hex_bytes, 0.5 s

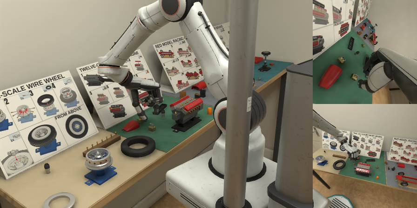R -53 561 1257, 24 96 -11, 69 -9 72, 26, tips 21 34 177, 22 99 178, 9 62 105, -14 57 94, -30 55 84. Base. Camera 641, -2 38 92, 100 5 0

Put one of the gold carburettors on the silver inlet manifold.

81F80989481F7EF889E1A8018738007F77A67F8800800800800800800800800800800800800
